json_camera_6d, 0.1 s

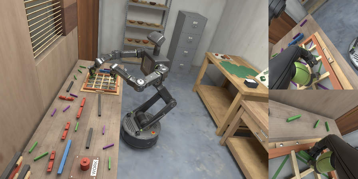R -432 -147 1793, -8 78 62, -71 -48 51, 6, tips 15 35 124, 23 56 126, 7 55 126, -10 42 56, -22 42 51. L -193 -92 1718, -14 82 55, 3 56 -83, 21, tips 15 -29 125, 23 -65 125, 6 -65 126, -10 -41 66, -21 -39 60. Base. Camera 984, 14 -83 -54
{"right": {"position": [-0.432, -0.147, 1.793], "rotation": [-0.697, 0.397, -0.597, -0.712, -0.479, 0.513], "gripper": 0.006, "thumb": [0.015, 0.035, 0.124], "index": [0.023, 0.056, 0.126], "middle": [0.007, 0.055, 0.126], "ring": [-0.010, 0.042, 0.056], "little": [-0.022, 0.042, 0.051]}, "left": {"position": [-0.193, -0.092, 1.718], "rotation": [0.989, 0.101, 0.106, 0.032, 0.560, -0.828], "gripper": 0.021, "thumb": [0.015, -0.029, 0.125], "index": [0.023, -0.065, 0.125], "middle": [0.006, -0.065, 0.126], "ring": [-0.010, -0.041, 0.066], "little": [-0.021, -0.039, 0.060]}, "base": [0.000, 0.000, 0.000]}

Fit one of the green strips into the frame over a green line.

{"right": {"position": [-0.433, -0.145, 1.796], "rotation": [-0.691, 0.407, -0.598, -0.720, -0.467, 0.514], "gripper": 0.000, "thumb": [0.016, 0.044, 0.122], "index": [0.023, 0.052, 0.124], "middle": [0.006, 0.051, 0.123], "ring": [-0.010, 0.042, 0.057], "little": [-0.021, 0.042, 0.051]}, "left": {"position": [-0.193, -0.092, 1.718], "rotation": [0.989, 0.102, 0.106, 0.031, 0.560, -0.828], "gripper": 0.021, "thumb": [0.015, -0.029, 0.125], "index": [0.023, -0.065, 0.125], "middle": [0.006, -0.065, 0.126], "ring": [-0.010, -0.041, 0.065], "little": [-0.021, -0.039, 0.060]}, "base": [0.000, 0.000, 0.000]}
